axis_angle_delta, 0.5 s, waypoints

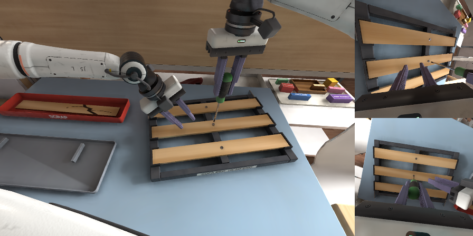R 540 -9 205, -1 -1 -100, -40 92 0, 29. L 496 91 82, 22 -48 -85, 50 -69 52, 41. Base. Head 16 48. Camera 146 21 497, 64 18 -75, 27 -96 0

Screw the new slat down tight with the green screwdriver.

right position: -0.1 0.0 -1.5; rotation: -0.21 -0.07 0.97 2.3; gripper: 0.0
left position: 0.0 0.0 0.0; rotation: 0.74 -0.16 -0.65 0.1
base: 0.0 0.0 0.0
